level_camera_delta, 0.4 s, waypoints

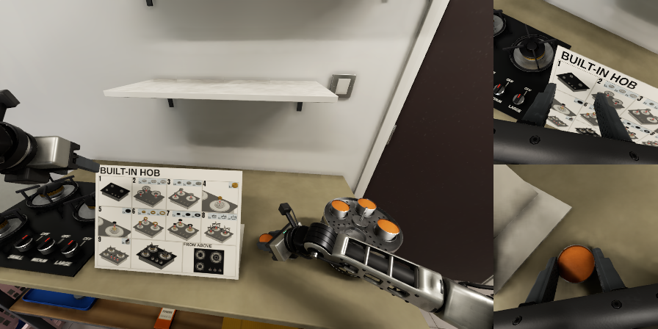R 64 509 367, -49 71 51, 73 0 69, 46. L -365 214 331, -10 71 70, 99 1 14, 53. Base. Camera 540, 0 53 85, 100 0 0

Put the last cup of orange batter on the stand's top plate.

R512461494500500500490
